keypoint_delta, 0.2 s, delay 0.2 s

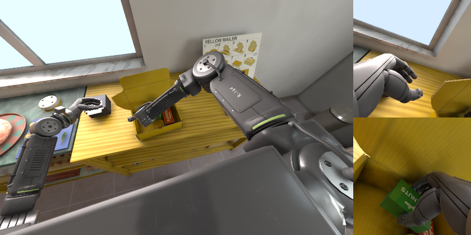R -141 561 382, 0 99 17, -3 -17 98, 51, tips 13 6 104, 17 70 105, 3 70 105, -10 70 102, -24 75 92. L -372 445 353, 75 47 46, 52 0 -85, 22, tips 13 -22 105, 18 -57 105, 3 -57 105, -11 -57 102, -23 -59 92. Base. Head -17 58. Camera 633, 0 85 53, 100 0 0

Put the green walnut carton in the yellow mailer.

R501547500499497514500502485t500513499i500494500m500497499r500498500l500500500 L500500500500501500500501500t500500500i500499500r500499500l500500500 B500500500 E499499
